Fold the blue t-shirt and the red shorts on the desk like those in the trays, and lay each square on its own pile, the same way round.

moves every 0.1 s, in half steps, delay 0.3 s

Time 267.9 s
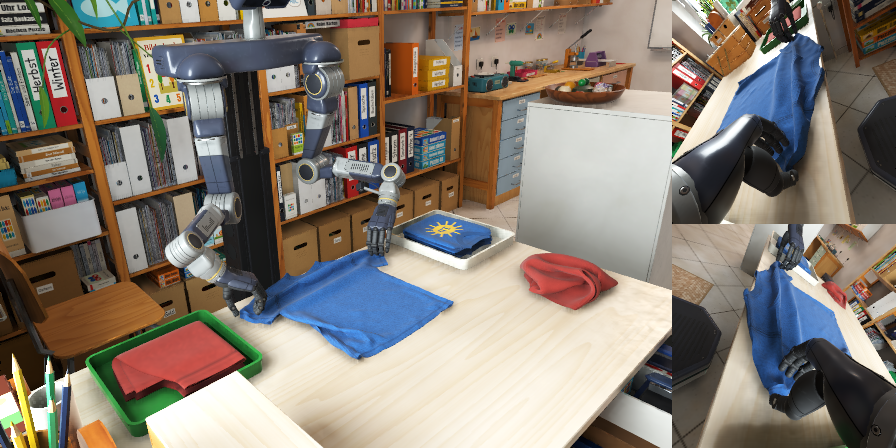C523 R435675532504600502593495536035t515520624i521572625m504569625r488570622l471572610e411628596 L524675614498600496540505592036t515480624i521427625m504431625r487428622l472427609e471627680

R490500498 L504500512502500499500
R492502498 L503502510
R493502499 L502502508
R496500500 L499500507
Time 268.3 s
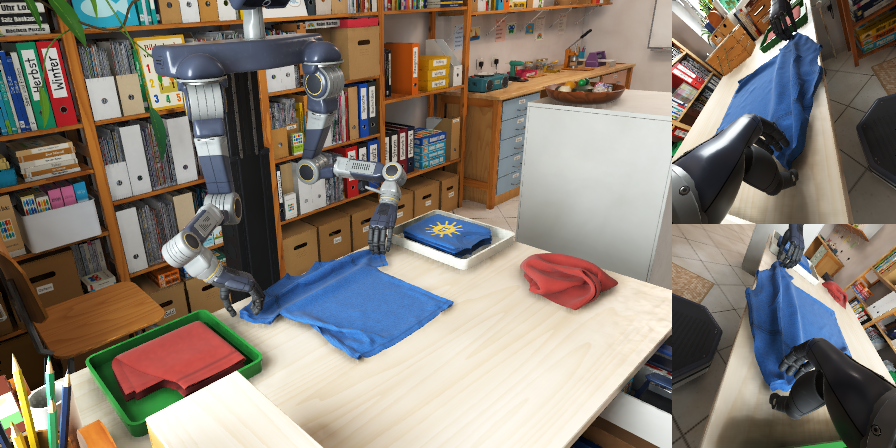C523 R433674532504600501593496537036t515521624i521572625m504572625r487573621l472575609e411628595 L525674616498600496540504592036t515479624i521428625m504428625r487427622l472425609e471627680

R498496501 L500496504
R500490500 L499492503
R502484499 L502484499
R504476498500502500500 L503478496
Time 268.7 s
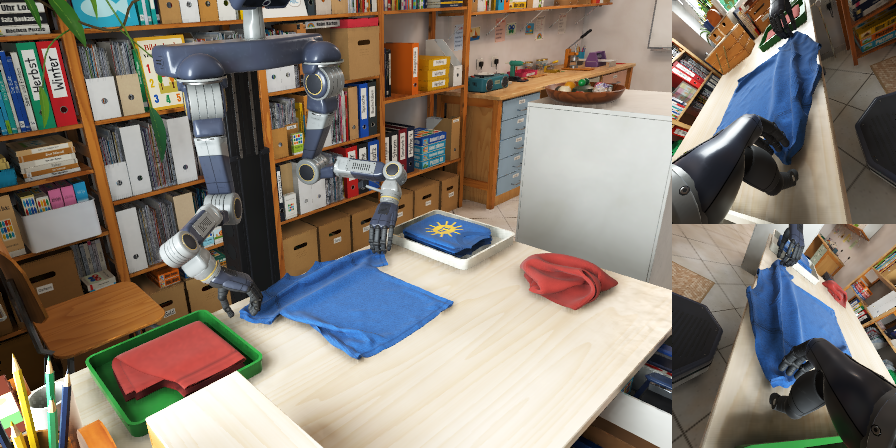C523 R432674531504600501593496536036t515521624i521572625m504572625r487573621l472575609e411628595 L526674617498600497540503592036t515479624i521428625m504428625r487427622l472425609e471627680

R505470497 L503470494
R507464496500502500500 L503464494
R511458494 L502460492
R511454492500504500500 L504456491
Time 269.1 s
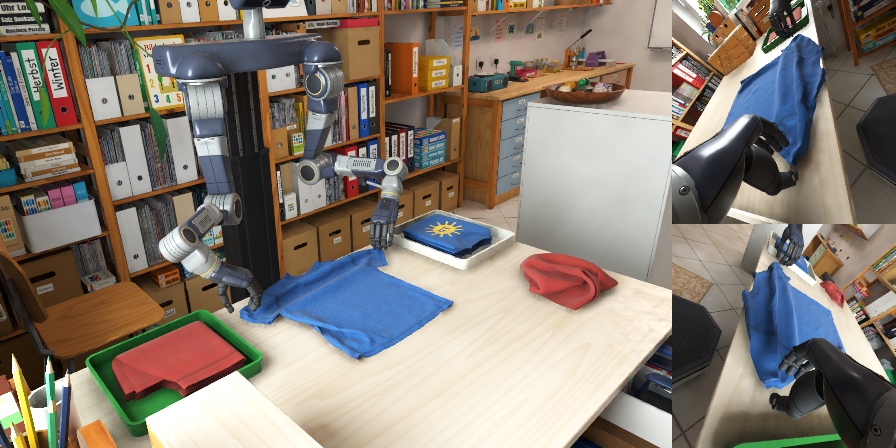C523 R433670530504600501593496536036t515521624i521572625m504572625r487573621l472575609e411628594 L527670616498600497540503592036t515479624i521428625m504428625r487427622l472425609e472627679

R511452492 L505454488
R511454494 L503456489
R508472498500502500500 L502472495
R501492502
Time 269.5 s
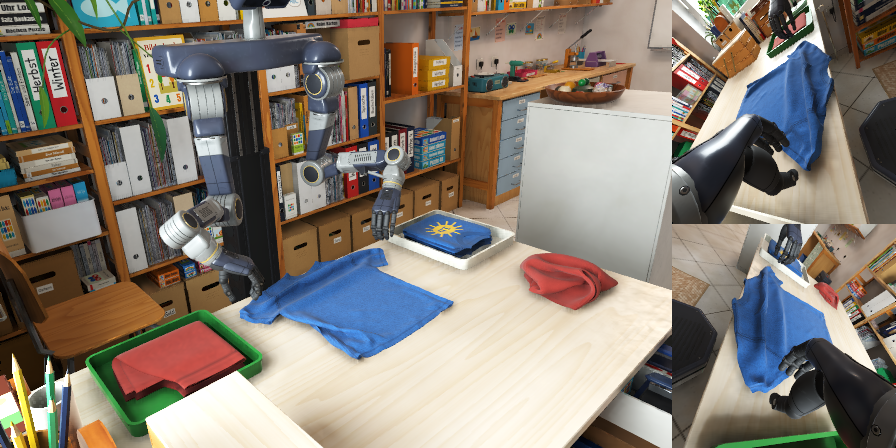C523 R435662528503600501594497534036t515521624i521572625m504572625r487573621l472575609e412628591 L528662614499600497540503592036t515479624i521428625m504428625r487427622l472425609e475628677

hold
hold
hold
hold
